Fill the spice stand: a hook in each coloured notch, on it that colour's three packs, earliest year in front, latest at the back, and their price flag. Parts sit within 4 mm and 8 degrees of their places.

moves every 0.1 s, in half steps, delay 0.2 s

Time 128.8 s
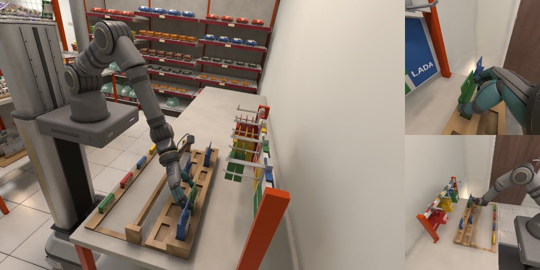C529 R504612352568571484477500403048t512508605i518569605m504569605e436518408

Rt501511499i499495500m500497499
hold
Rt500511499i500492499m500494499
hold
hold
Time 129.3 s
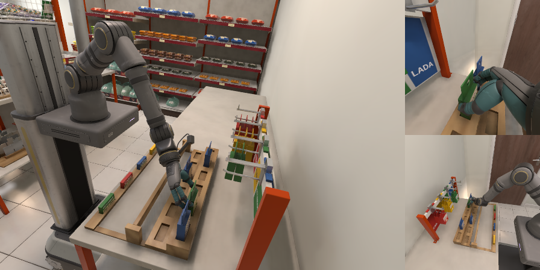C529 R504612352568571484477500403046t513510604i518569605m504569605e436518408

R500480500
R498456499
R498422499
R500398500
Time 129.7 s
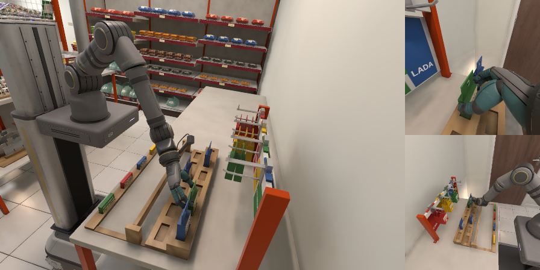C529 R504611352568571484477500403045t513510604i518568605m504568605e436516409

R502378501e447438539
R508368506
R526380526
R548400550
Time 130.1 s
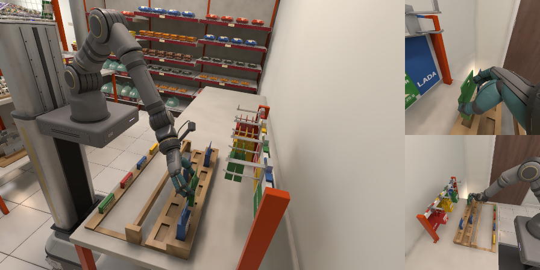C529 R504596352568571483477500403045t513510604i518568605m504568605e429507415

R569434568
R580464574
R576486557
R563496535
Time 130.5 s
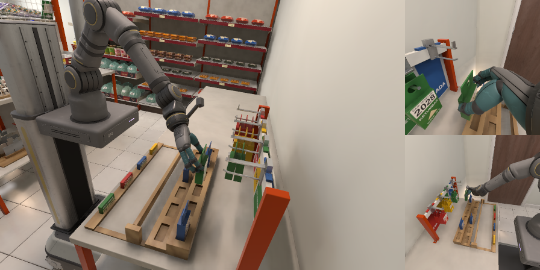C529 R511581359569571483477500403045t513510604i518568605m504568605e427504421

R542500513
R523500503
hold
hold
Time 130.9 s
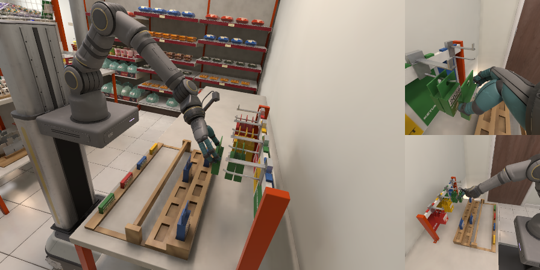C529 R521580365568571483477500403045t513510604i518568605m504568605e431507421

hold
hold
R517500496
R533502494
R546504493
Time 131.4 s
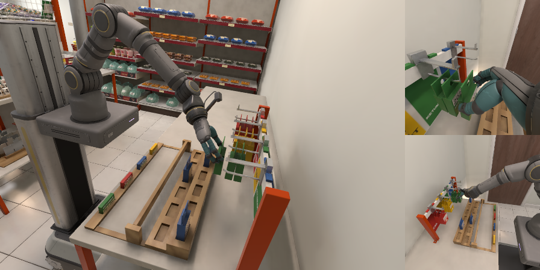C529 R522580365568571484477500403045t513510604i518568605m504568605e432507420

R550506490
R545506491
R539504490
R526502494
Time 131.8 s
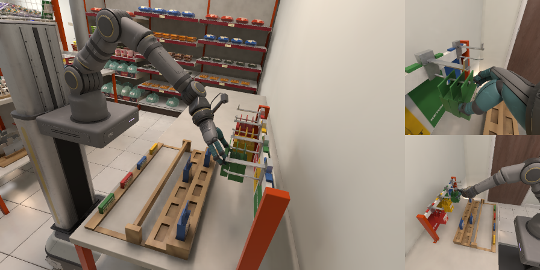C529 R528581363568571484477500403045t513510604i518568605m504568605e436512419

hold
hold
hold
hold
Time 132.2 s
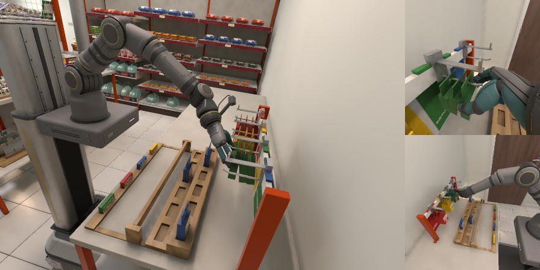C529 R532582362568571484477500403045t513510604i518568605m504568605e438514418

R496500500
R493502501t500509499i500495500m500497500
Rt500503500i500498500m500499500
R496502500t500499500i500501500m500501500
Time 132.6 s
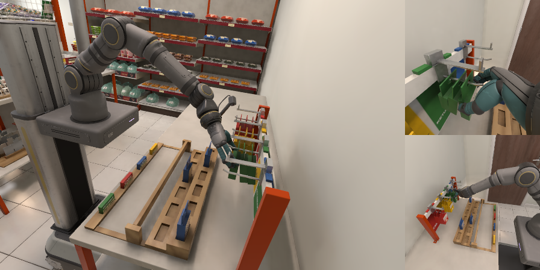C529 R532582362568571484477500403045t512510604i518568605m504568605e438514418

R498502499t500499500i500501500m500501500
Rt500498500i500502500m500502500
Rt500498500i500502500m500502500
Rt500494500i500506500m500505500
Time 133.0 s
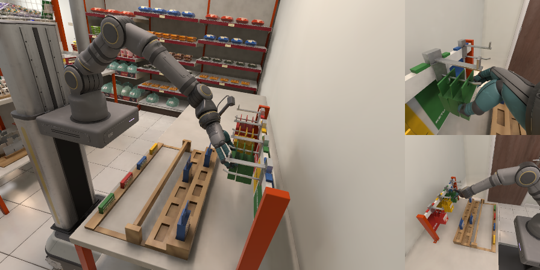C529 R531582363568571484477500403049t512508604i518569605m504570605e438514418

Ri500506500m500506500
hold
hold
hold
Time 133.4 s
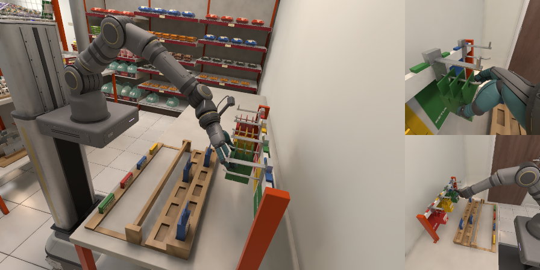C529 R531582363568571484477500403060t512503604i518575605m504575605e438514418

hold
hold
R497500501t501506500i499494500m500494500
R495502502t501510500m500490500
Rt500505500i500494500m500495500
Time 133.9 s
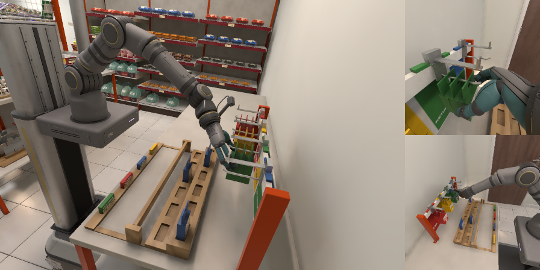C529 R531582363568571484477500403059t512503604i518575605m504575605e438514418

Rt500504500i500495500m500495500
Rt500501500i500499500m500499500
Rt500506500i500497500m500498500
Rt500510499i500495500m500497499
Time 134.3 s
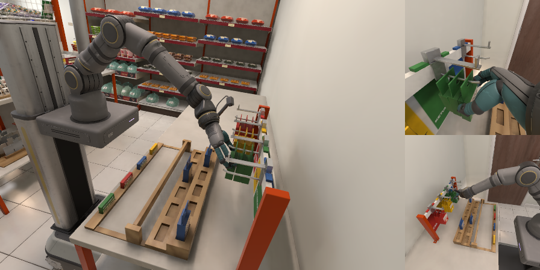C529 R531582363568571484477500403048t513508605i518569605m504569605e438513418

Rt500511499i500494500
Rt500512499i500493499m500495499
Ri500492499m500494499
hold
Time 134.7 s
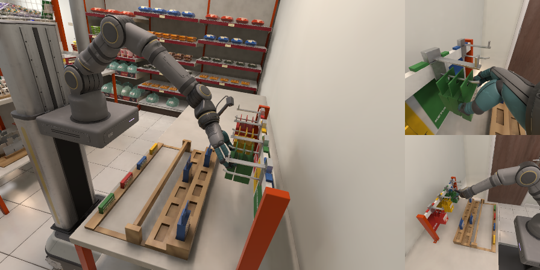C529 R531582363568571484477500403045t513510605i518568605m504568605e438513418

hold
R505498498501500498500
R510496498500500496500
R512496496
R513494495498500495500
hold
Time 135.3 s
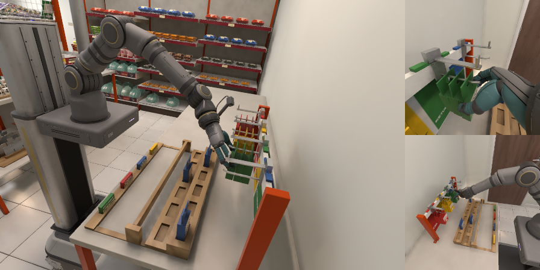C529 R532582363569570484477500403045t513510605i518568605m504568605e438514418

R506496496
hold
hold
hold
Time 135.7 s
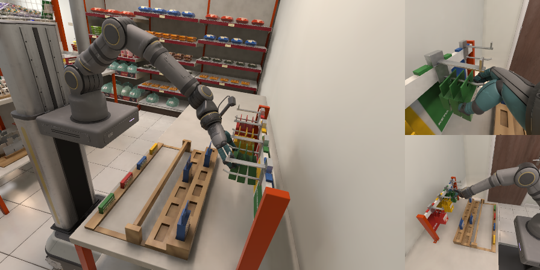C529 R533582362570569483477500403045t513510605i518568605m504568605e439515418

R493500501
R487500501t501509499i500495500m500497500
R487502501t500503500i500498500m500499500
Rt500499500i500501500m500501500
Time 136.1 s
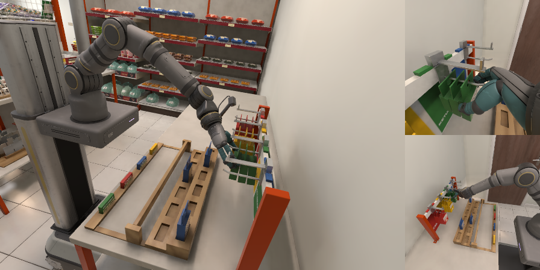C529 R533582362570569483477500403045t513510605i518568605m504568605e438514418

Rt500499500i500501500m500501500
Rt500498500i500502500m500502500
Rt500498500i500502500m500502500
Rt500494500i500506500m500505500
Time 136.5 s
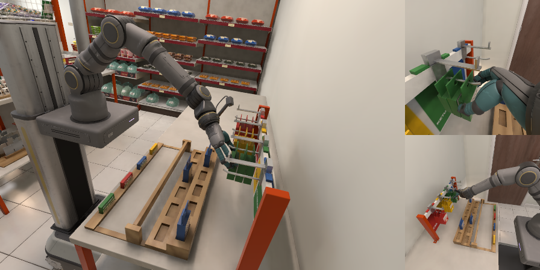C529 R531582362571569483477500403048t513508605i518569605m504569605e438514418

Ri500506500m500506500
hold
hold
hold
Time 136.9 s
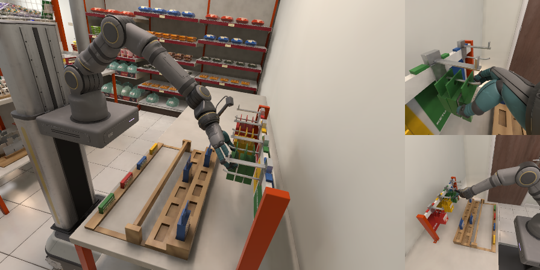C529 R531582362570569483477500403059t512503605i518575605m503575605e438514418

hold
R501500498499498493500t500498500i500502500m500502500
R503502499497498486500
R504502500497498477500m500502500
R507504499495498470500
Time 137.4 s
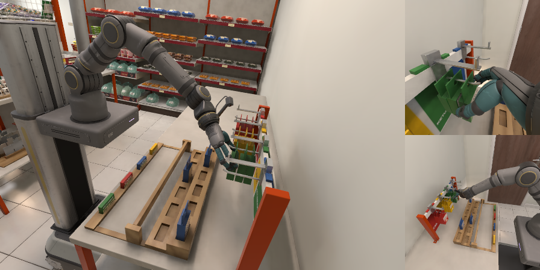C529 R531582362572567483477500403064t512501605i518577605m503577605e438513419

R509504499495498465500
R512504498493496465500
R513504501494496467500
R511504500496496472500
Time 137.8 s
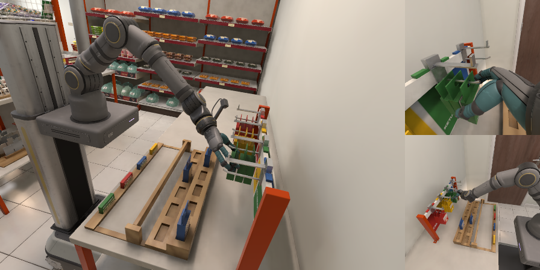C529 R533582362582554482478500402065t512500605i518578605m503578605e439514420

R511504500497498477500
R512502498497498481500
R514500497498498484500
R517500496499500487500
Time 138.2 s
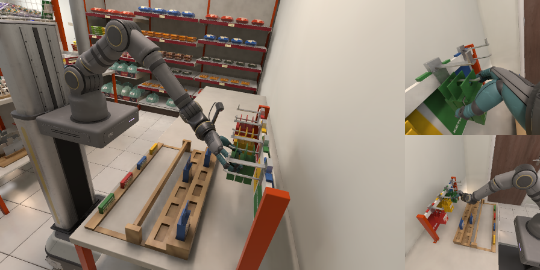C529 R535582362589542482480500402065t512500605i518578605m503578605e441517419

R522500494498500488500
R525500493
R521500496
R512500496499500497500
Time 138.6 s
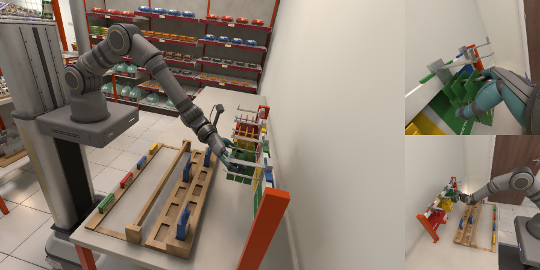C529 R538582361592536481480500402065t512500605i518578605m503578605e443519418

hold
Rt500502500i500497500m500497500
Rt500508500i500491500m500492500
Rt500512500i500489500m500488500
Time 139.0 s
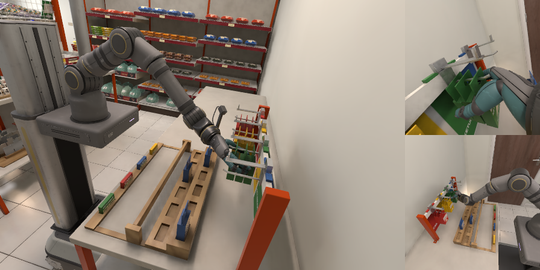C529 R540582361592535481480500402064t512500605i518577605m503578605e443521417

Rt500501500i500499500m500499500
Rt500505500i499497500m500498500
Rt501509499i499494499m500498499
Rt501512499i500492499m500495499
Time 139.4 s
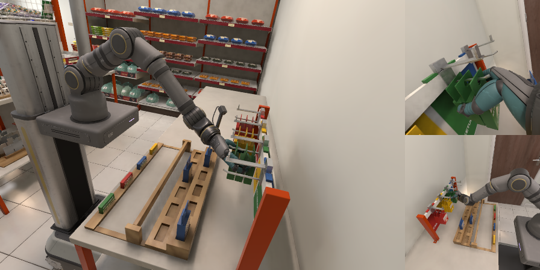C529 R540582361592535481480500402051t512507605i518571605m503571605e443521417

Rt501511499i500492499m500495499
Rt500511499i500492500m500495500
hold
hold
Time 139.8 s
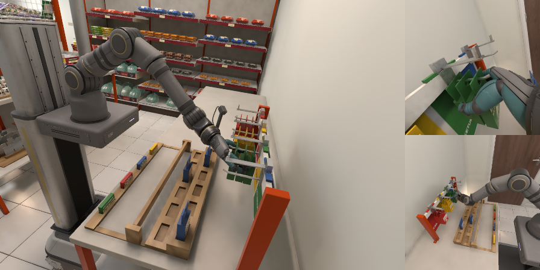C529 R540582361592535481480500402046t513510604i518568605m503569605e443521417

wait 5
R500498500
R498498499
hold
R496498498
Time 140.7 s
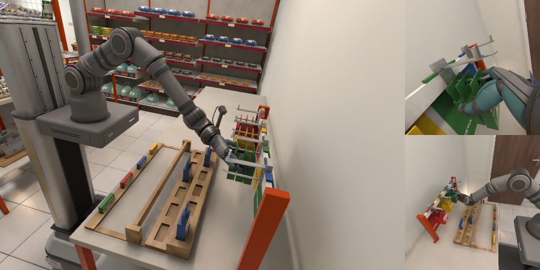C529 R540582361592535481480500402045t512510605i518567606m503569605e443521417

R496498498
hold
hold
hold
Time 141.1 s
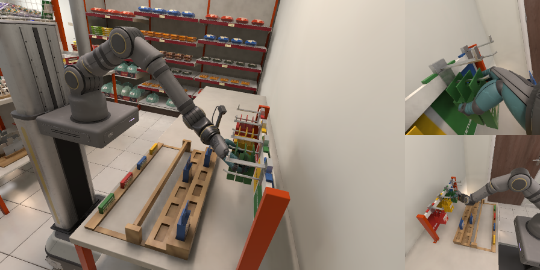C529 R539582361592534481480500402045t512510605i518567606m503569605e443520417

Rt501508499i500494499m500497499
Rt500503500i500498500m500499500
R500500500t500499500i500501500m500501500
Rt500499500i500502500m500502500
Rt500498500i500502500m500502500
Rt500498500i500503500m500503500
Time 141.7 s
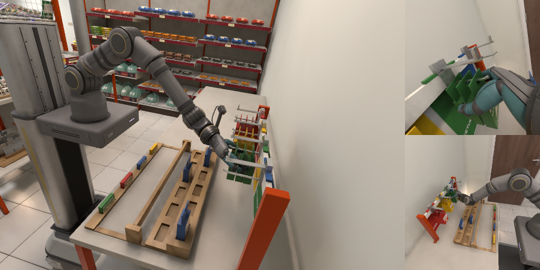C529 R539582361592535481480500402048t512508604i518569606m503570605e443520417

R498500499t500495500i500506500m500505500
Rt501493500i500509500m500508500
Ri500507500m500506500
hold
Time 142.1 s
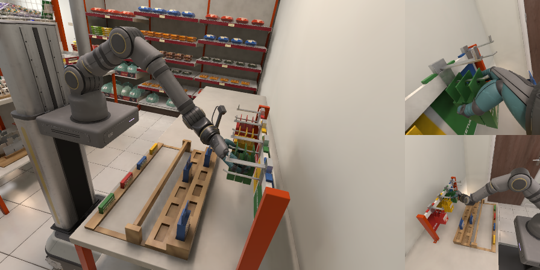C529 R539582361592534481480500402058t512504605i518575606m503575605e443520417

hold
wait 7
R479498504
R455498509501500503500
R428496516501500507500
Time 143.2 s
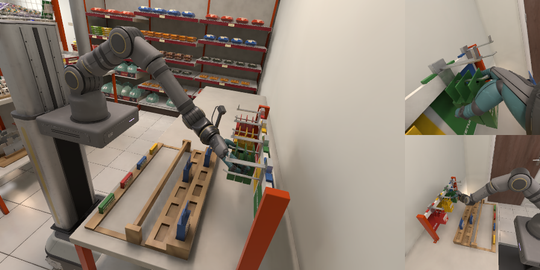C529 R539582361592535481480500402065t513500605i518579606m503578605e443520417

R414492519504502512500
R414488519504504521500
R419488523507506531500t500502500i500499500m500498500
R425496540507504535500t500504500m500499500
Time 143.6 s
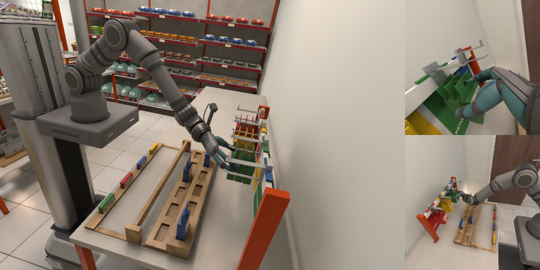C529 R529582363591538481480500402065t513500605i518579606m503578605e437512419

R425508562507504535500t500508501i500496501m500497500
R424522585508502534500t500501500i500501500m500499500
R423534602507502531500t500498500i500499500
R424546609507500531500i500500499
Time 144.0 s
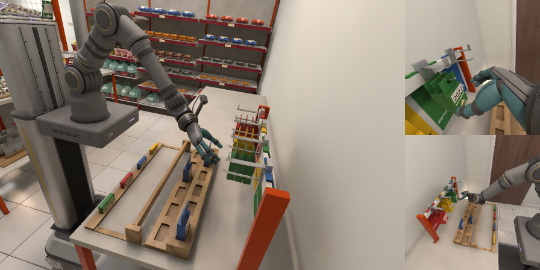C529 R517582370582554481477500403058t513505605i518577606m503576605e429504425

R427558608506500528500
R436576592505500524500
R445590570504500517500
R461586542
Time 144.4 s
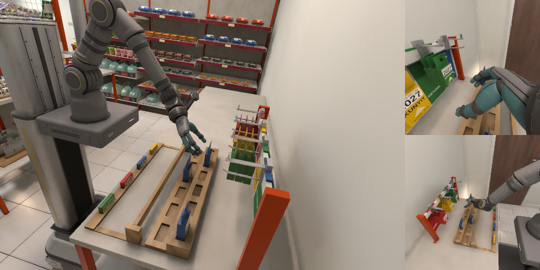C529 R505589387573566483477500403061t513502605i518576605m503576605e426501431

R474572522
R485546509
hold
hold
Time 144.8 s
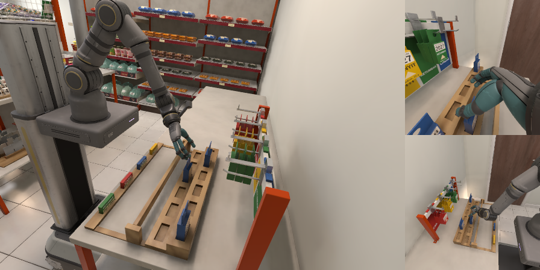C529 R499602394569570484477500403061t513502605i518576605m503576605e431504431

hold
hold
hold
hold
R499500497
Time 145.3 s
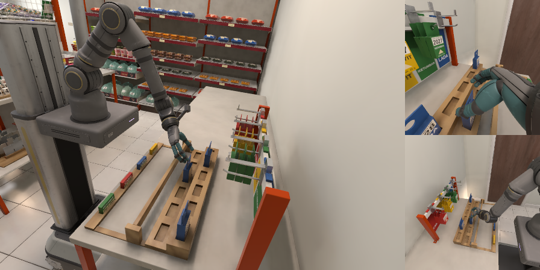C529 R498604395569571484477500403061t513502605i518576605m503576605e432505431

R500500496
hold
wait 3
R500520500
R502540501
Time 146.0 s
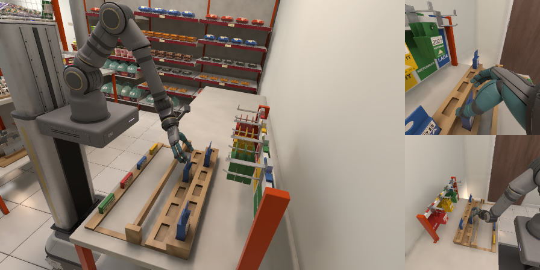C529 R498604394569571484477500403061t513502605i518576605m503576605e432505431

R502564501
R502574501
R500572500
R500560500t500502500i500497500m500497500
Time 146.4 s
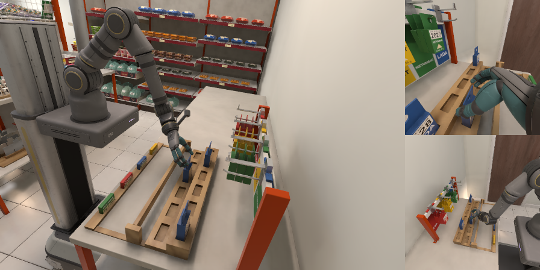C529 R499612395569571484477500403061t513502605i518576605m503576605e438510430

R500540500t500507500i500494500m500492500
Rt500510500m500495500
R500510500t500504500i500495500m500495500
Rt500503500i500495500m500495500
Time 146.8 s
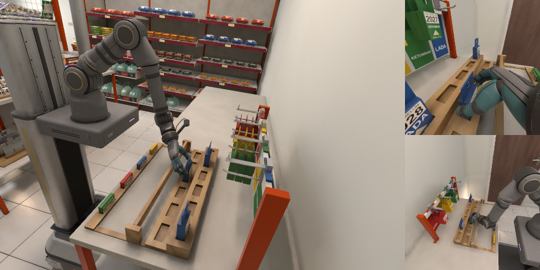C529 R499620395569571484477500403051t513508605i518572605m503571605e443515429

Rt500501500i500499500m500499500
Rt500506499i500497500m500499499
Rt500511499i500495500m500499499
Rt500511499m500497500
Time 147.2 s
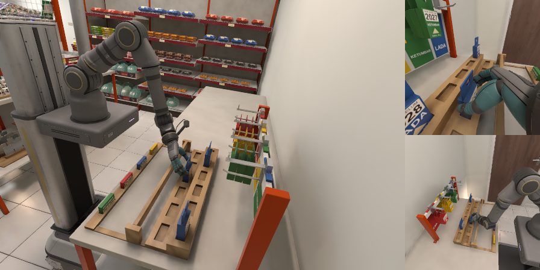C529 R499620395569571484477500403047t513509605i518569605m503569605e443516429

Rt500511499i499492500m500495500
Ri499492499
Rm500495499
Rt501511499
hold
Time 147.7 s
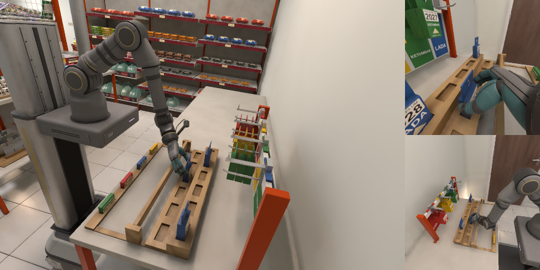C529 R499620395569571484477500403045t513511605i518568605m503569605e443516429

hold
R499476497
R499450497
R500412496
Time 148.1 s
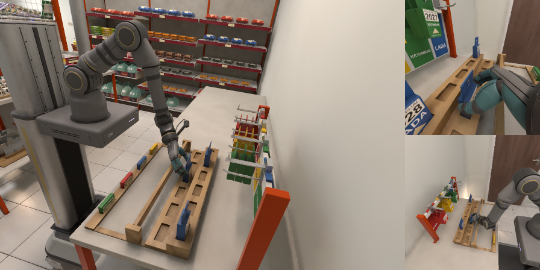C529 R499620395569571484477500403045t513510605i517568605m503568605e443516429

R500384496
R502362496
R503352493
R510356472
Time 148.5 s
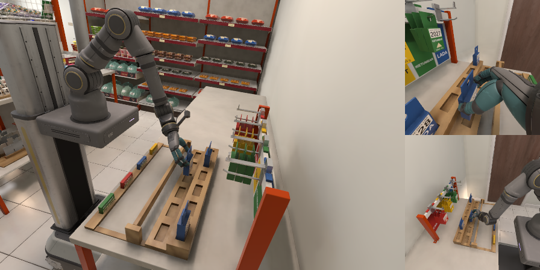C529 R499604394569571484477500403045t513510605i517568605m503568605e432505431

R515370443
R524404406
R532440377
R536470357
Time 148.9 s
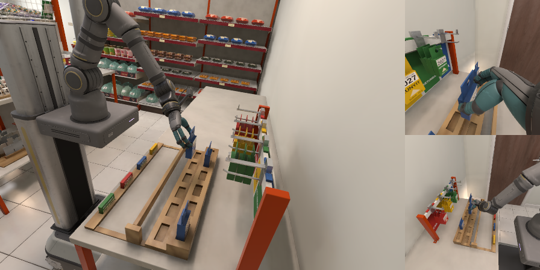C529 R500584388569571484477500403045t513510605i517568605m503568605e418497432

R538488347
R537496344
R537500344
R537500349
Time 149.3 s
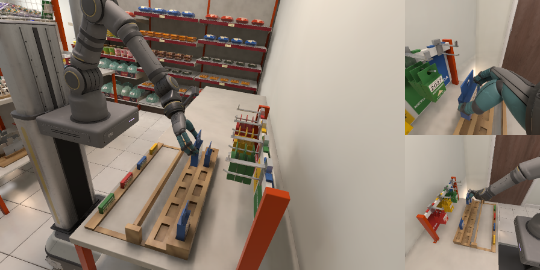C529 R506580365569571484477501403045t513510605i517568605m503568605e422500425

R541500359
R542500388
R544500421t500512499i500493500
R533500457
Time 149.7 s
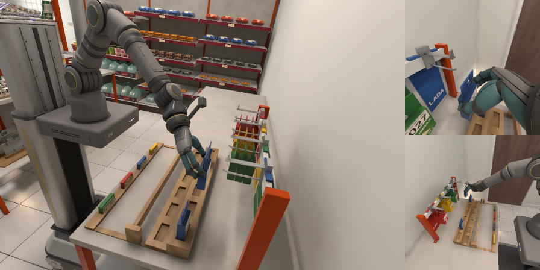C529 R511580343569571484477500403045t513510605i517568605m503568605e430507416

R519500480
R508500492
hold
hold
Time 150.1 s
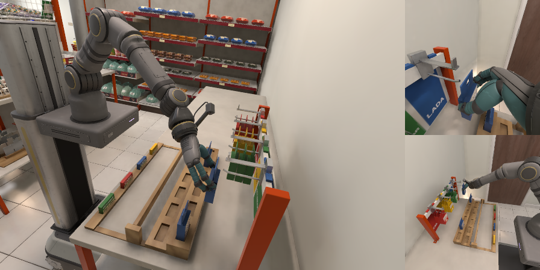C529 R515580338569571484477500403045t513511605i518568606m503568605e432511413

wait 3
R516500498
R529502497499500497500
R542504493
R544508492
